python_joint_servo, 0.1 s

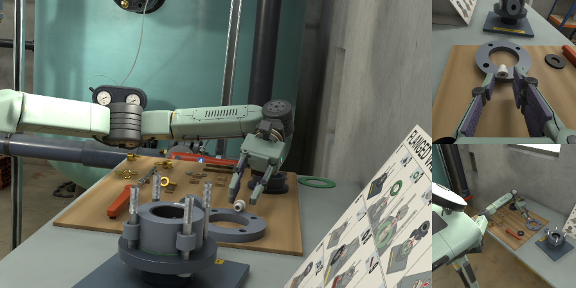R joints -48 79 70 57 48 103 78, 794 36 53, -21 -85 -49, -98 18 12, 31. Torso joints 582. Base. Camera 836 -1078 376, -9 97 -20, 99 11 8
arm.servo_j([-0.839, 1.377, 1.225, 0.992, 0.845, 1.792, 1.355])
arm.gripper.move(0.031)
torso.move(0.582)
base.move(0.000, 0.000, 0.000)

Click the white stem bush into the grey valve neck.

arm.servo_j([-0.840, 1.347, 1.230, 1.008, 0.842, 1.771, 1.342])
